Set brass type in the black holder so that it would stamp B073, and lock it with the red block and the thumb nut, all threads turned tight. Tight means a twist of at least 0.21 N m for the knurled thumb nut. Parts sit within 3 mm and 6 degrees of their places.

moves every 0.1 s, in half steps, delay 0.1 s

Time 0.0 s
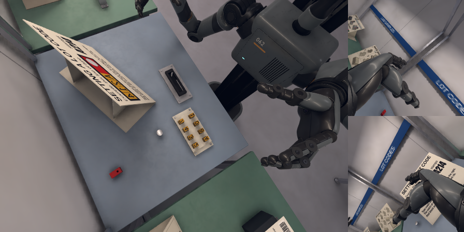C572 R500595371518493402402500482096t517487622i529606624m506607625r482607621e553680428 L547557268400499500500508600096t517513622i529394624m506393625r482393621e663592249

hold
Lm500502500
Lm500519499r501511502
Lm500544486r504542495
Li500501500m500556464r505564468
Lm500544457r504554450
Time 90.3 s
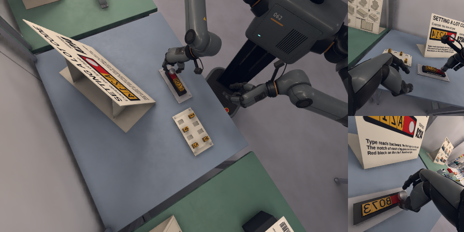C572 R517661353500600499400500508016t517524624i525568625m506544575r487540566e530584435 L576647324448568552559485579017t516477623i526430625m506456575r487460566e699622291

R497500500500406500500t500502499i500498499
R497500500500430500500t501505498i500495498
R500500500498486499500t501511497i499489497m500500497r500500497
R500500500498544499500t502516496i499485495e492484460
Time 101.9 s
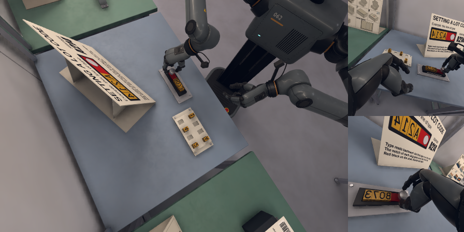C572 R516662353500600499401499486015t517524623i525568625m506544575r487540566e531584438 L576647324448568552559485579017t516477623i526430625m506456575r487460566e699622291

R497500500500462500500t500501500i500498500
R498500499498524499500t501506499i500494498m500500498r500500499e498486479
R501502498497572498500t501513497i499489496m500500497r500500497
R504498498498600499500t501515497i499487496
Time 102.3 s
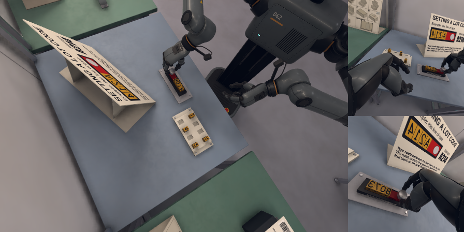C572 R516662354500600498403499475013t516525623i525565624m506544574r487540566e532586447 L575647325448568552559485579017t516477623i526430625m506456575r487460566e699622291

R504498498498612499500t503515497m500500497r500500497
R502498497500616500500i499488497m500500497r500500497e494490388
R502496497500616500500i499488496m500500497
R501498496500616500500t506515496m500500497r500500497
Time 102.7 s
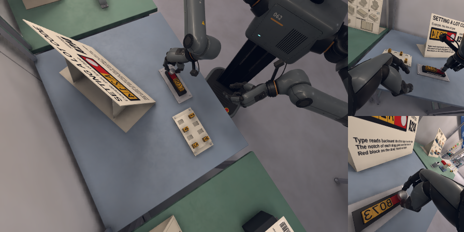C572 R517662354500600498415501552011t514526623i525563624m506544570r487540562e530583426 L576647324448568552559485579017t516477623i526430625m506456575r487460566e699622291

R500498493497614500500m500500497r500500497e500518431
R500498493497614500500
R497498493498616499500m500500497r500501497
R497498493498616499500
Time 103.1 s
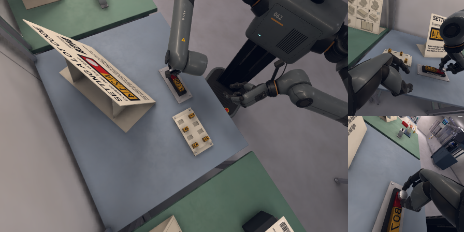C572 R518662353500600498492502600011t514527623i525564624m506544566r487541558e529588409 L576647324448568552559485579017t516477623i526430625m506456575r487460566e699622291

R496500495498616499500e493528493
R496500495497616500500t507513497i499486495m500501498r500501499
R494500495497614500500
R492500497497616498500i499487496r500501499
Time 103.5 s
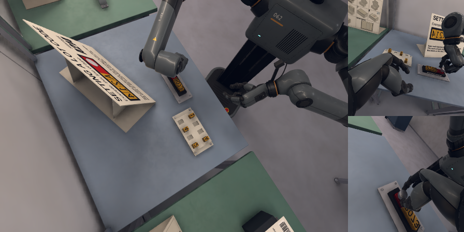C572 R518662352499600498568502573011t515527623i525565624m506545564r487542557e527594410 L576647324448568552559485579017t516477623i526430625m506456575r487460566e699622291

R493500500497606498500t502506499i499493498
R494500501498590499500t499500500i500499500m500499501r500499500e493500554
R494502501498560499500t499499500i500501500r500499501
R496500502498528499500t500498500i500502500
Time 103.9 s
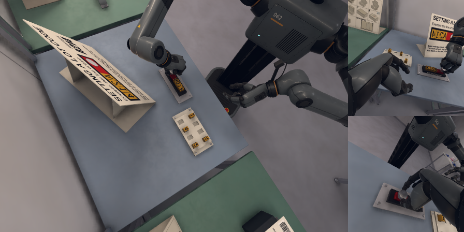C572 R517662351499600499598501522012t514526623i525566624m506544564r487542556e526596418 L575647324448568552559485579017t516477623i526430625m506456575r487460566e699622291

Rt500498500i500502500
R498500499t500497500i500503500
hold
Ri500501500
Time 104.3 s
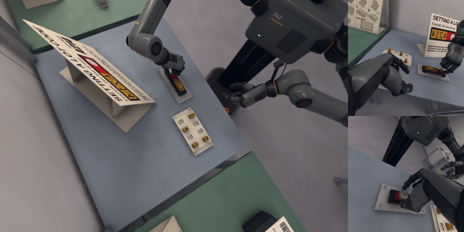C572 R516662352500600498599501515017t514524623i526569625m506544564r487541557e525595421 L575647324448568552559485579017t516477623i526430625m506456575r487460566e699622290

R503500500500482500500t501498500i500501500m500500504r500499503
R503498500500454500500t502499500m500500506r500499505
R501498498502424501500t502499500i500501500m500499507r500499507
R501498498502402501500i500501500m500500506r500499506
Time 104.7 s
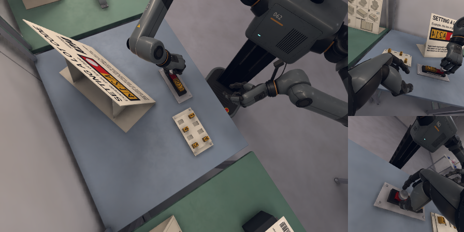C572 R517662352500600497593501537018t515522623i526570625m506544569r487540561e526596418 L575647324448568552559485579017t516477623i526430625m506456575r487460566e699622290

R503498500502390501500m500500505r500500505
R502496504502388501500m500501503e514474466
R501496506503386502500
R499498504502386504500
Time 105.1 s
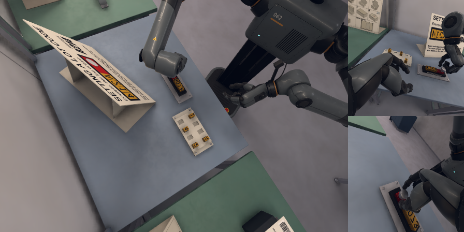C572 R517662352501600497538502593019t516522623i526571625m506544574r487540566e528593409 L575647324448568552559485579017t516477623i526430625m506456575r487460566e699622291

R500498503503386502500
R498498503502388501500e507466527
R498498503502388501500
R498498506502386501500
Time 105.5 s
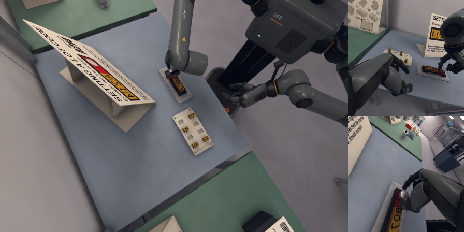C572 R517662353500600498447502585019t516522623i526571625m506544575r487540567e530585414 L575647324448568552559485579017t516477623i526430625m506456575r487460566e699622291

R498498503502388501500
R496500502502388501500i500501500
R497502500502388501500t501504500i500496500e505500600
R499502502500388500500
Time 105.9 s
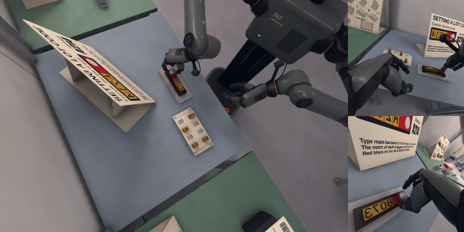C572 R516662353500600499401500517019t516522623i526571625m506544575r487540567e530583432 L575647324448568552559485579017t516477623i526430625m506456575r487460566e699622291

R499500502500398500500t501499500
R498500503500414500500t500498500i500496500
R497500500499462502500t499500500i500501500
R500500500497524500500t500506499i500496499m500500499r500500499
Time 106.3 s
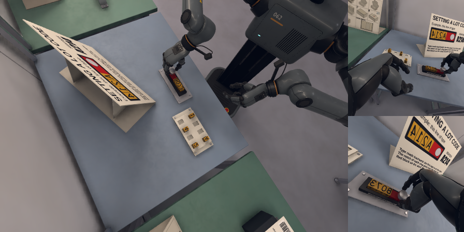C572 R516662354500600499408499460017t517522623i525566625m506544575r487540567e532587448 L575647325448568552559485579017t516477623i526430625m506456575r487460566e699622291

R501500498498572499500t501512498i500491497m500500497r500500497e488474427
R502500497498600499500t502516497i499486496
R502498497498612499500m500500497r500500497
R502498497498616499500t504515497m500500497r500500497e495492390
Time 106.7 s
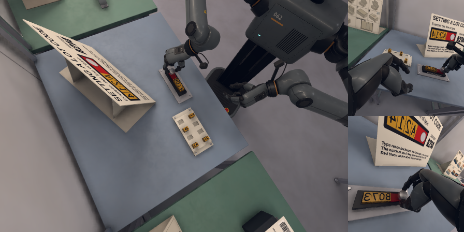C572 R517662354500600498403501523011t514526623i525563624m506544572r487540564e530583431 L576647324448568552559485579017t516477623i526430625m506456575r487460566e699622291

R502498497500616500500m500500497r500500497
R501498496500616500500m500500497r500500497
R502498494498616499500i499488496m500500497r500500497e500520431
R500498493498614499500
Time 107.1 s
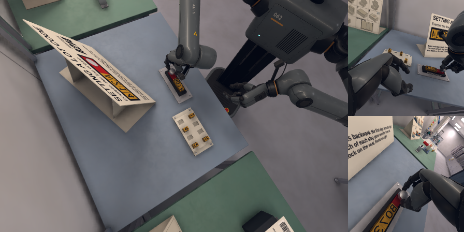C572 R517662353500600498444502583011t514527623i525564624m506544568r487540560e530584417 L576647324448568552559485579017t516477623i526430625m506456575r487460566e699622291

R499500494498614499500t506514497m500500497r500501497
R497500493498616499500
R497500493498616499500e491530491
R496500495498616499500t506513497m500501498r500501499
